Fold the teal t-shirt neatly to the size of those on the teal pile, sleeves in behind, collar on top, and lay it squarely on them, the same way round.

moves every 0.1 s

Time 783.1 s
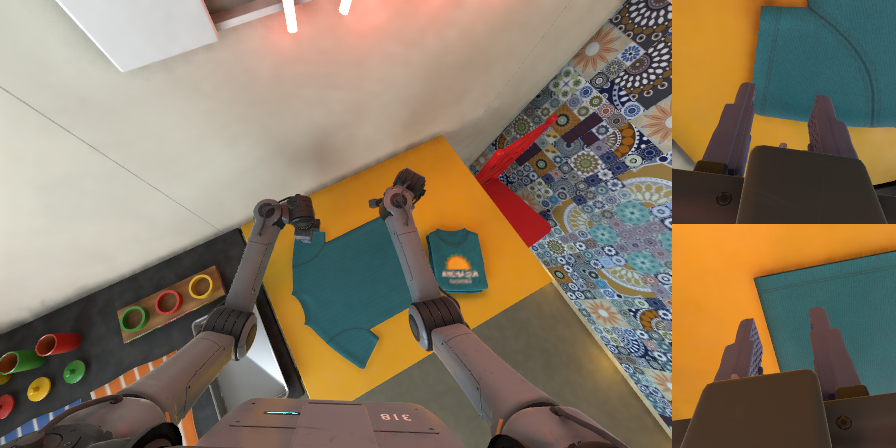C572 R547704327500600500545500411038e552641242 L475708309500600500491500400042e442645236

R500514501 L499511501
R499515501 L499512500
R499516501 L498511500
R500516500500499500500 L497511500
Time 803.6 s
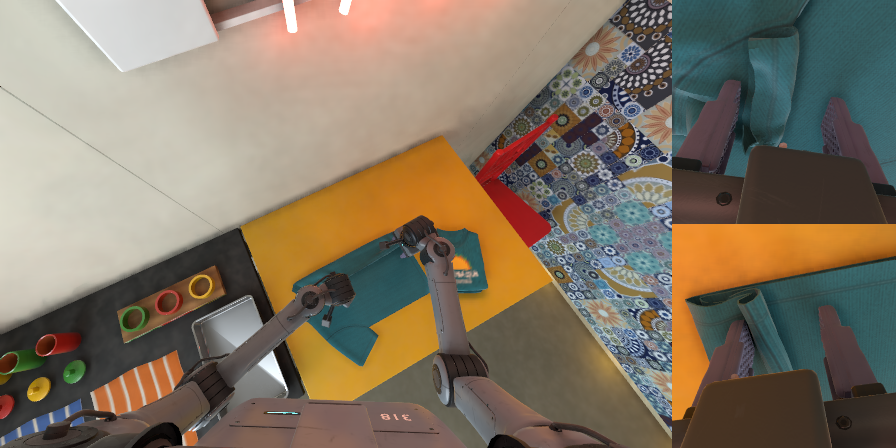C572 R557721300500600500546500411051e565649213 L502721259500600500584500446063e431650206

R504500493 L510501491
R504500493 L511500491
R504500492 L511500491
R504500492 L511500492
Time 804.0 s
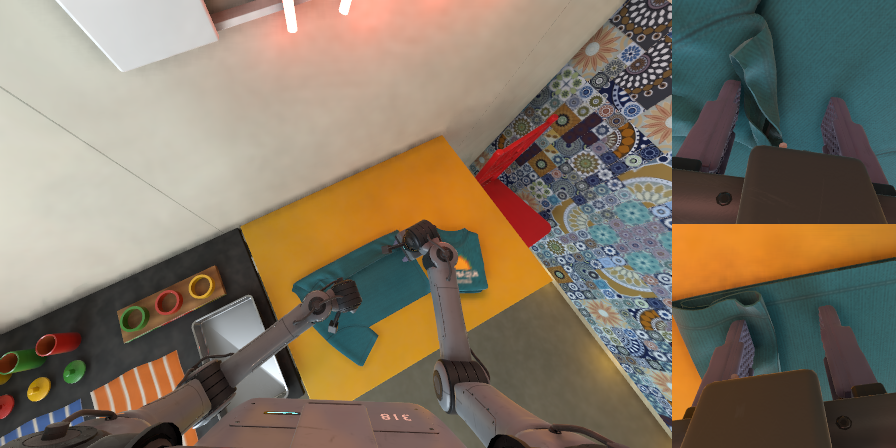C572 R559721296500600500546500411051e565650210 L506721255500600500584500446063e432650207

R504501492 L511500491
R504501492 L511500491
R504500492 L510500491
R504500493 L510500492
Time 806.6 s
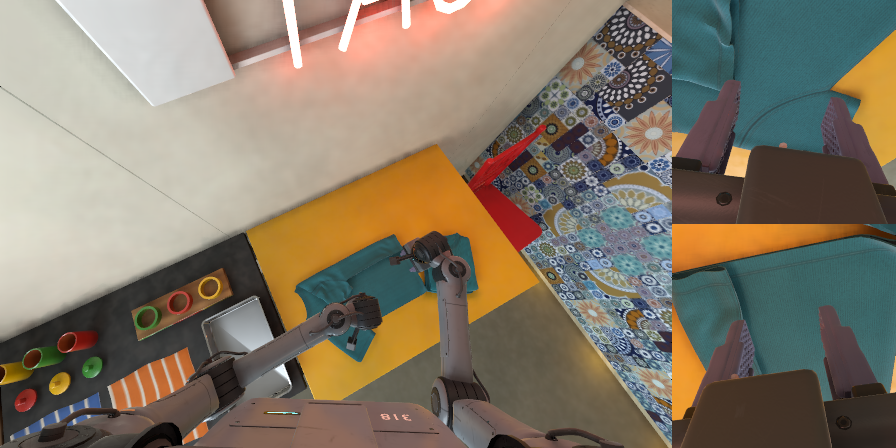C572 R561722282500600500545500411051e560655195 L516722241500600500583500445063e434655205

Re502495501 L500498500
R500500500
hold
hold
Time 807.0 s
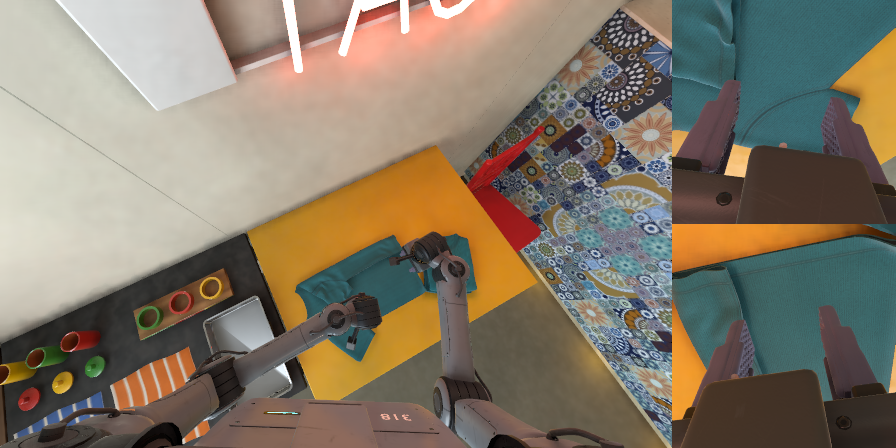C572 R565718286500600500544500410051e564650200 L519718245500600500583500445063e437650210

R504500493500500500497 L501501491500500500497
R508501486500500500495 L502502481500500500492
R510502481 L503503474
R510503480 L503504474500499500488
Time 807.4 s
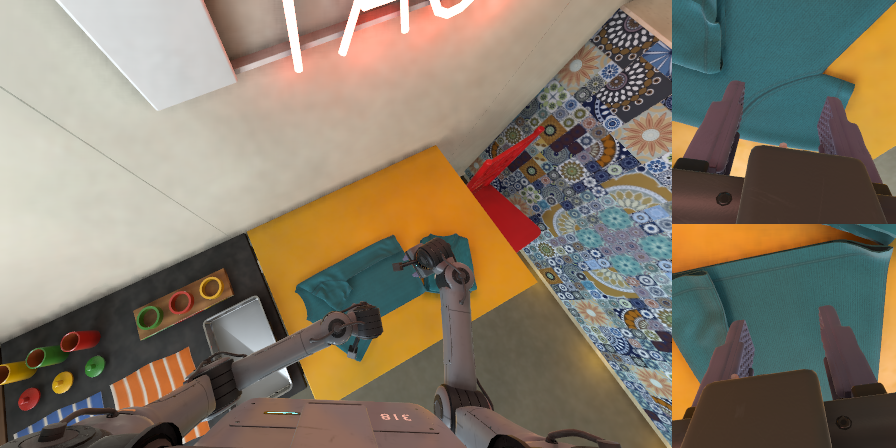C572 R567719281500600500544500410047e564649195 L520719238500600500583500445055e436650209

R511504479500500500496 L503505474
R511505479500500500494 L503507473500499500494
R511507480 L503508473
R510508481499500500497 L503509475500499500495
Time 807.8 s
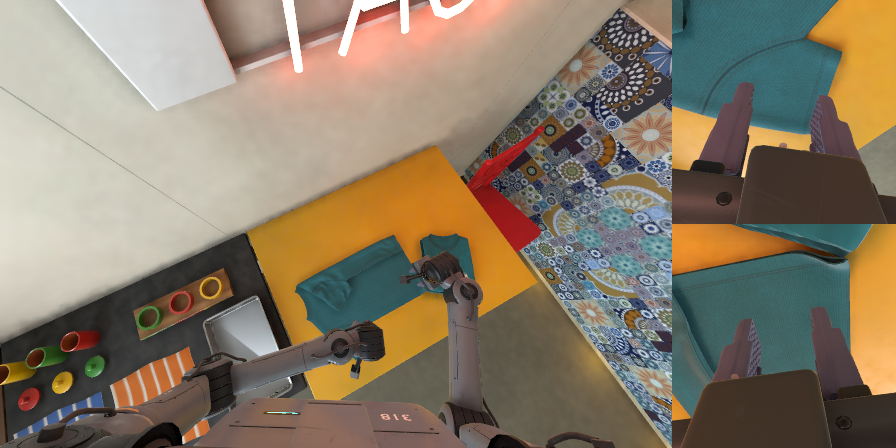C572 R572721272500600500544500410040e564648187 L521722226500600500584500446045e434650209

R510509483 L502510479
R508510486500500500497 L502510482500499500495
R506510489 L503510487
R504510492 L503511491
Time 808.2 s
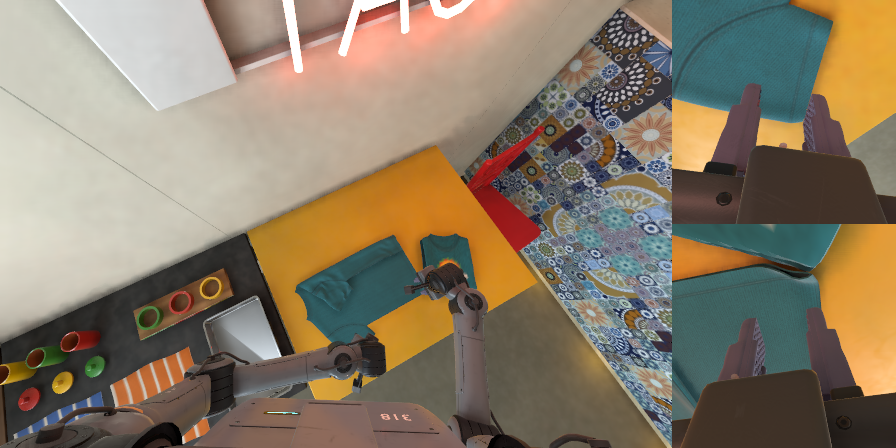C572 R576725265500600500544500410034e567647182 L522727218500600500585501447035e435650210

R502511495 L502512495
R502513497 L501512496
R501513498 L501512497
R501512498 L501512498
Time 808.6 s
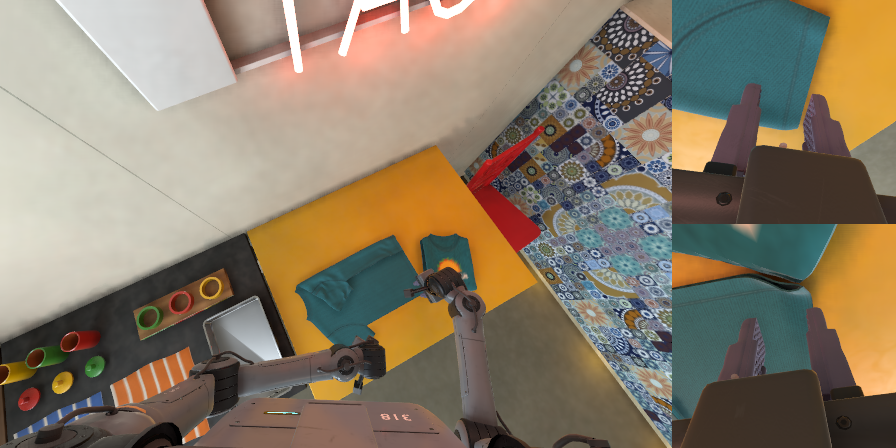C572 R576731263500600500544500410034e571646181 L523732216500600500585500447035e437650210

R501512499 L500512499
R500510499 L500510500
R500505500 L500505500
R500502500
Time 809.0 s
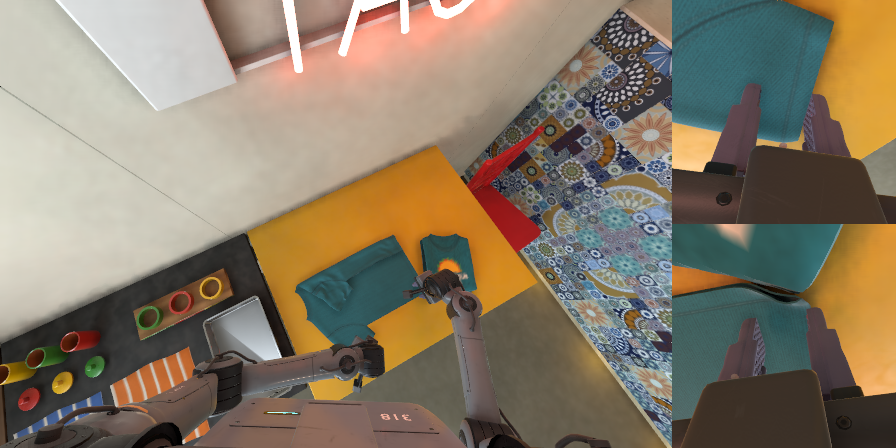C572 R577735263500600500544500410034e573646182 L523736216500600500585500447035e438650211

L500500500
hold
hold
R500502500 L500501500
R499504500 L499503500
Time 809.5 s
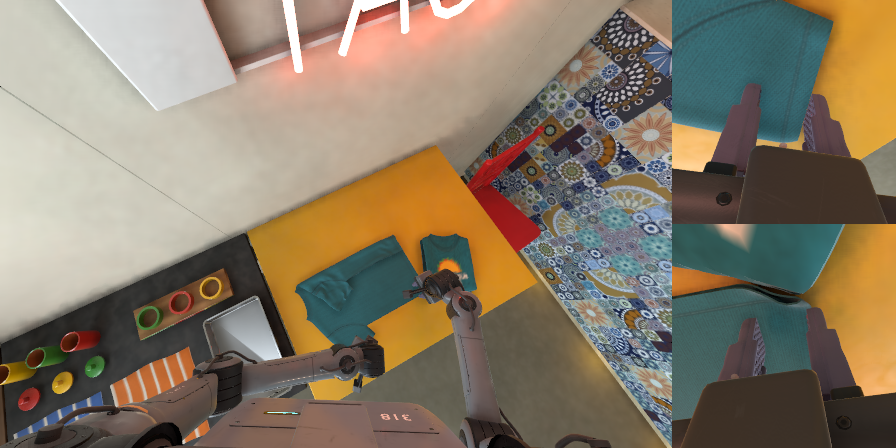C572 R577736263500600500544500410034e574646182 L523737216500600500585500447035e438650211

R500505501 L499505501
R500506500 L499506501
R500507500 L499506501
R500507501 L499505500
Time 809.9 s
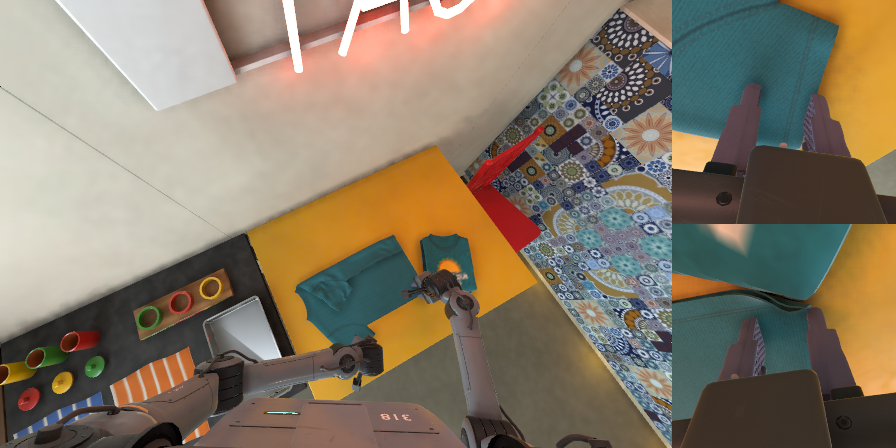C572 R577738263500600500544500410034e575646183 L522739216500600500585500447035e439650211

R500506501 L499504501
R500504501 L500504501
R500503500
R500501500500500500493 L499501500500500500492
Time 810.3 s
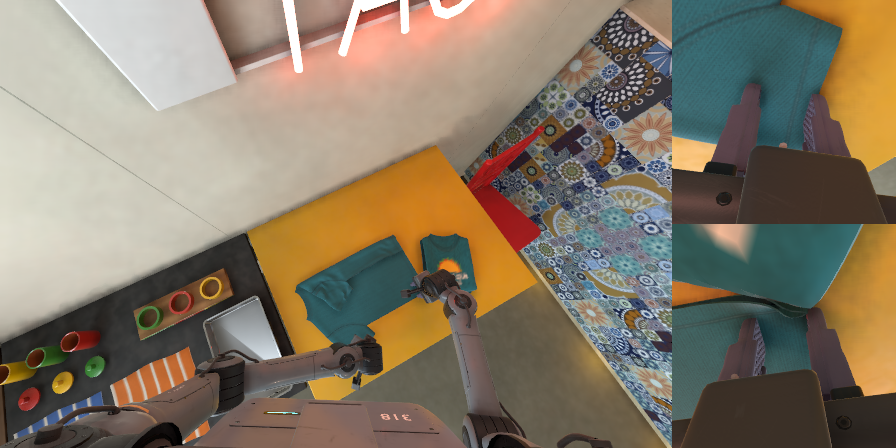C572 R577740264500600500544500410034e575646184 L522740216500600500585500447035e439650211

R499501501
R498501502500501500490 L497501501500500500490
R498501502 L496501502
R498501501500500500493 L496501502
